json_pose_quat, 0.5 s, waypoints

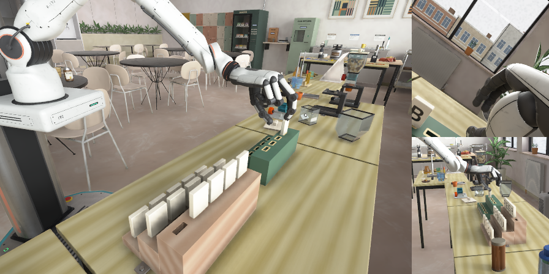R 894 88 186, 47 -16 -87, 82 -29 49, 40, tips 21 36 176, 33 97 178, 8 98 178, -14 57 93, -30 56 84. Base. Camera 838 -606 418, -22 88 -43, 97 26 2
{"arm": {"position": [0.894, 0.088, 0.186], "rotation": [0.206, 0.788, 0.561, 0.150], "gripper": 0.040, "thumb": [0.021, 0.036, 0.176], "index": [0.033, 0.097, 0.178], "middle": [0.008, 0.098, 0.178], "ring": [-0.014, 0.057, 0.093], "little": [-0.030, 0.056, 0.084]}, "base": [0.000, 0.000, 0.000]}

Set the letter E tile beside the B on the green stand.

{"arm": {"position": [0.826, -0.095, 0.201], "rotation": [0.209, 0.801, 0.542, 0.142], "index": [0.033, 0.097, 0.177], "little": [-0.030, 0.056, 0.085]}}
